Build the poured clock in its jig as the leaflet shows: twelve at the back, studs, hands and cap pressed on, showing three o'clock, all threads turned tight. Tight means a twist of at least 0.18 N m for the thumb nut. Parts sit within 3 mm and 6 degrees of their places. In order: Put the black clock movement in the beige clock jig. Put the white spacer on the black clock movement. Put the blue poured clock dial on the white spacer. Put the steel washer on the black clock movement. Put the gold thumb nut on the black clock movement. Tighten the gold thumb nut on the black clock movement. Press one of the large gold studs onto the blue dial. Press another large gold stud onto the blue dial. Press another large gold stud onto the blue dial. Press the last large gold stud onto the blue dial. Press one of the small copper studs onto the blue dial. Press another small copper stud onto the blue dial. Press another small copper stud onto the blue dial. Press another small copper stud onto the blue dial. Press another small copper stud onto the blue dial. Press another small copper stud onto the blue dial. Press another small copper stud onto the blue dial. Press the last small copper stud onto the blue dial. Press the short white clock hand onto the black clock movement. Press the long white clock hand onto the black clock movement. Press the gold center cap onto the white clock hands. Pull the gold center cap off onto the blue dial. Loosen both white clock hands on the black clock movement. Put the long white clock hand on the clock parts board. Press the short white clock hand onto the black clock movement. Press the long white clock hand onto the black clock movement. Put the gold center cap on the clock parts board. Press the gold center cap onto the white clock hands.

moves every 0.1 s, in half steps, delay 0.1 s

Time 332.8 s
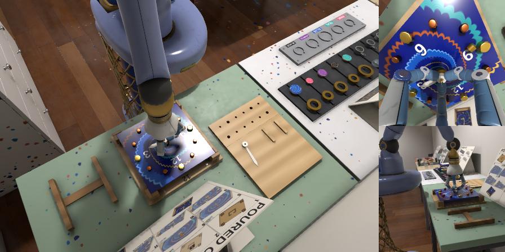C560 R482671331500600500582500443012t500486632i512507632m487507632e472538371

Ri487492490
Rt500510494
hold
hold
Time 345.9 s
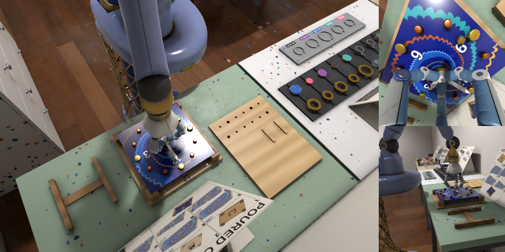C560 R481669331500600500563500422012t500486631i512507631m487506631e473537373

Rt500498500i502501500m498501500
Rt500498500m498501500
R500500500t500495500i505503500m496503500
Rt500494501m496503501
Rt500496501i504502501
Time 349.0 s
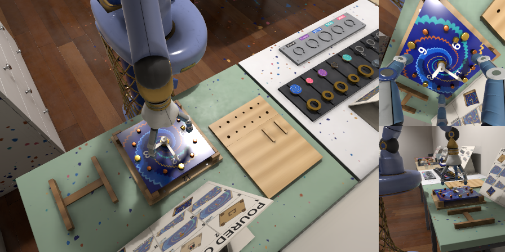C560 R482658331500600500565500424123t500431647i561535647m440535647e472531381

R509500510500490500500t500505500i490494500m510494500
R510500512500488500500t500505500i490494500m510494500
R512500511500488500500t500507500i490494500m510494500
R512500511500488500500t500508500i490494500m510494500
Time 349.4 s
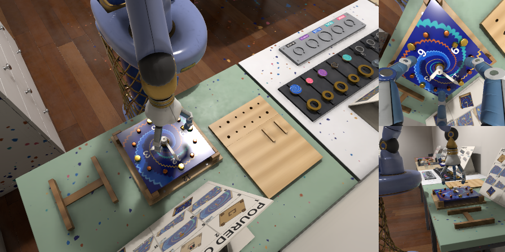C560 R484658333500600500570500429103t500437647i550529647m450529647e472531382

R512500511500488500500t500508500i490494500m510494500
R512500511500488500500t500509500i490494500m510494500
R512498511500488500500t500509500i489494500m510494500
R512498511500488500500t500509500i489494500m511494500
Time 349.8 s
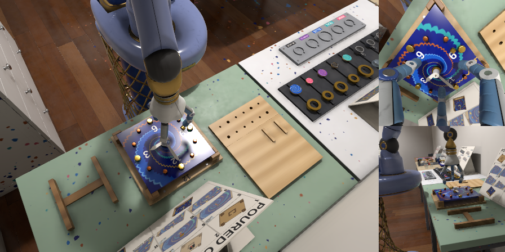C560 R487658336500600500577500436076t500448647i537521647m463521647e473530383

R512500513500486500500t500511500i489494500m511494500
R512502513502486499500t500512500i489494500m511494500
R512500511502488499500t500512500i495497500m505497500
R512500511500488500500t500512500i495497500m505497500
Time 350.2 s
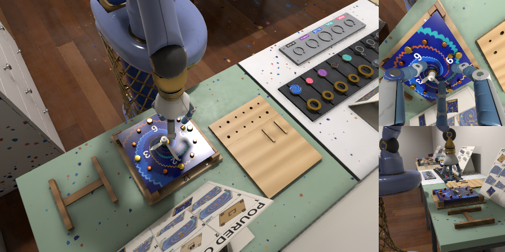C560 R489658338500600500582500443052t500458647i526515647m473515647e473530384

R512502513500488500500t500513500m503498500
R512502511500488500500t500503499i494497498m506496498
R512502511500486500500t500510496i484491493m516491493
R512504511500486500500t500502499i499499499m501499499
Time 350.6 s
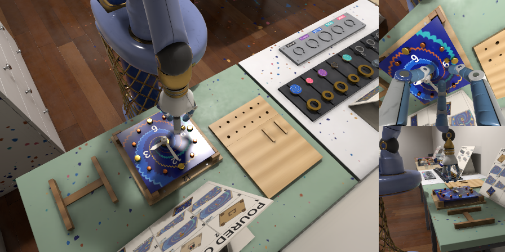C560 R492658341500600500587500451033t500474647i520512647m479512647e474529384

R512506511500488500500t500509498i492495497m508496497
R511508509500488500500t500497502i508504503m492505503
R509510510500488500500t500499501i502501501m499501501
R509512508500488500500t500497502i507504503m493504503
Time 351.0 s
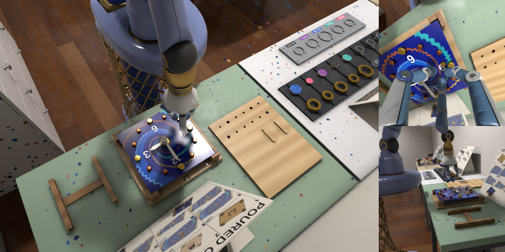C560 R494660343500600500592500460017t500480645i512507644m487507644e475530384

R506512506500488500500t500500501
R506512505500488500500
R504512505500490500500
R503510503500492500500
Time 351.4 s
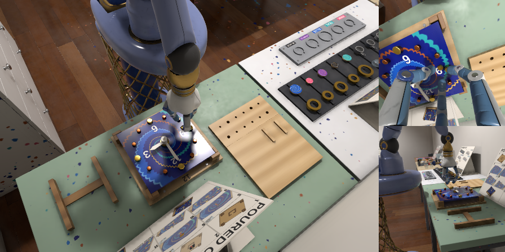C560 R496662345500600500595500469027t500477647i518510646m481511646e476531382

R501510502500492500500
R500508500500492500500
R500506500
R500502500500498500500
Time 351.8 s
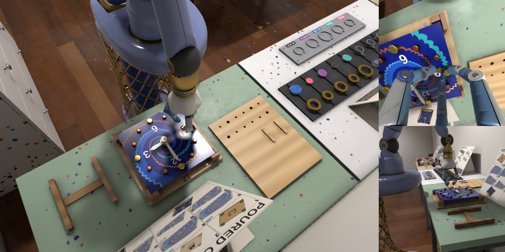C560 R497665345500600500597500476028t500477647i519511647m481511647e476532381

hold
hold
hold
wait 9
R499512498499498498500
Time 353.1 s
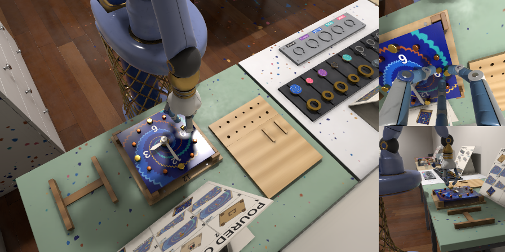C560 R497665345500600500597500477028t500477647i519511647m481511647e476532380

R499524498499496498500
R500526500500496500500
R500520500
R499512503
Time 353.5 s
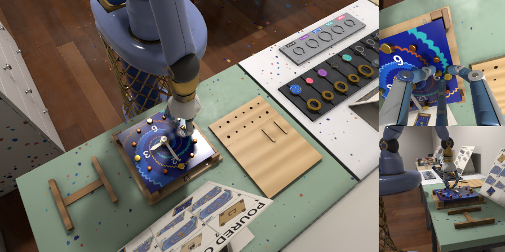C560 R497670345500600500598500479028t500477647i519511647m481511647e477534377

R497504503
R497500503
R497498503
R497498503
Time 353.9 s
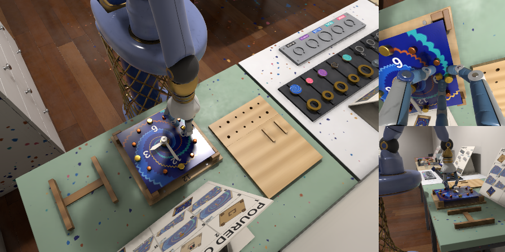C560 R496671345500600500598500479028t500477647i519511647m481511647e478535376

R497500503
R497500505
R497500505
hold
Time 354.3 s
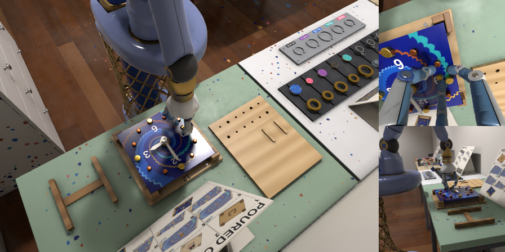C560 R495671346500600500598500479028t500477647i519511647m481511647e477535377

hold
Rt500503500i497499500m503498500
Rt500505500i495498500m505497500
Rt500505500
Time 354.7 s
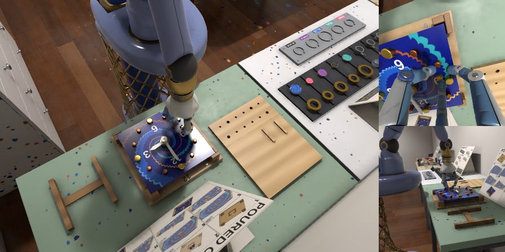C560 R495671346500600500598500479026t500479647i518510647m481511647e477534377

Rt500505500i495497500m505497500
Rt500505500i495497500m505497500
Rt500505500m505497500
Rt500500499i495497500m501500499
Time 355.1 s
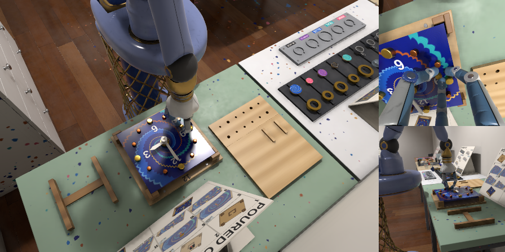C560 R495671346500600500598500479016t500484647i513508647m486508647e477534377

Ri495497500
R500502500i495497500
Ri495497499
Rt500502499i497498498m503498498
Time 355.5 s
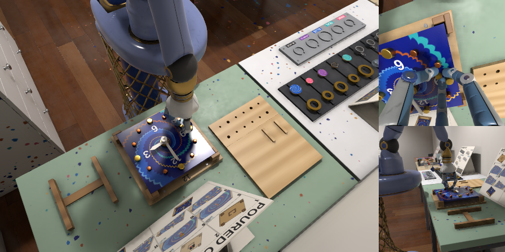C560 R495671346500600500598500479012t500484646i508505647m486508647e477535377

Rt500505498i495497496m507496497
Rt500507497i494496495m509494495
Rt500505498i496497497m507496497
Rt500504499i498499499m505497498
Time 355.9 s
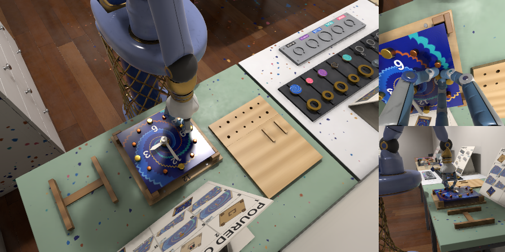C560 R495671346500600500598500479007t500485646i504502645m487508646e477535377

hold
Rm505496498
R500496500
R500482500503500497500
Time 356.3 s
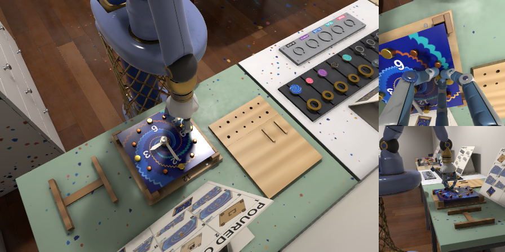C560 R495671346500600500598500479007t500485646i504503645m487508646e477535377

R504466501508500493500
R528454502520498483500
R557452501533498471500t500505498i497498498m506495497e429514481
R582468501540498462500t500505497i496498497m506494496
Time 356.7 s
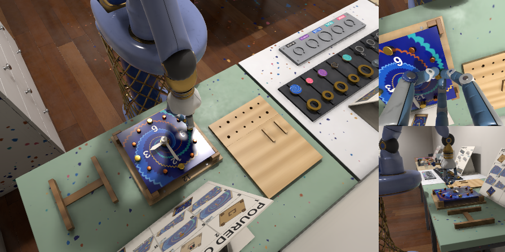C560 R500663347509599510598494479007t500485646i504503645m488508646e471533379

R599484502543498457500t500506497m507494496
R606502504545498456500
R604516505547498456500i496498498
R589538503544498459500
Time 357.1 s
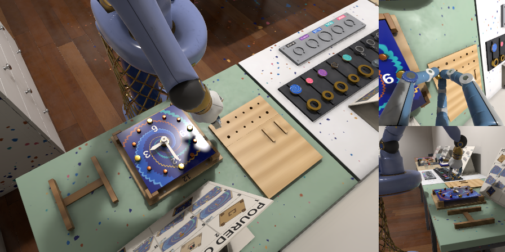C560 R522660349536584541593473475007t500485646i504502644m488508646e460545365

R568556503538498463500
R539556502529500472500
R517546501521500481500
R504526501t500505498i498500499m505494497
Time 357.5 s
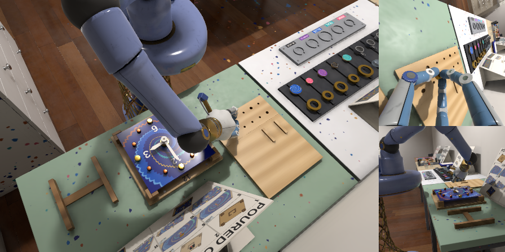C560 R534670350552561560586460468006t500485646i504502645m488508646e457572348

Rt500504498i499500500m503494497
R501502502499502498500
hold
Rm505495497
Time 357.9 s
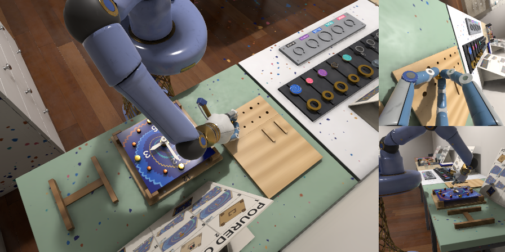C560 R535672350554557562584458466007t500485646i504503645m487507646e456578346

hold
hold
R497506499
R497512497
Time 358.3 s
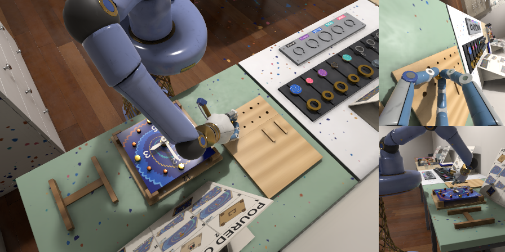C560 R535672350554557562584458466007t500485646i504503645m487507646e456578346

R499510496
R499506498
R498504501
hold
